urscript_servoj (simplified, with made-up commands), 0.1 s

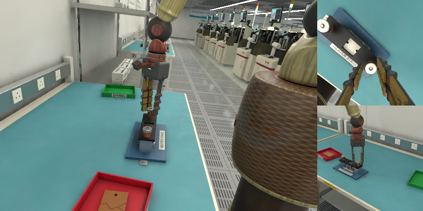R joints -13 17 45 95 1 22 125, 505 112 951, 0 1 -100, 92 -39 0, 37. Torso joints 388. Camera 228 767 1257, 33 -86 -38, -91 -39 11
servoj([-0.2261, 0.3051, 0.7923, 1.6531, 0.0158, 0.3842, 2.1828])
rq_move(183)
set_torso([0.388])

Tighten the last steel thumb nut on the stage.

servoj([-0.2242, 0.3055, 0.7926, 1.6495, 0.0137, 0.3909, 1.7122])
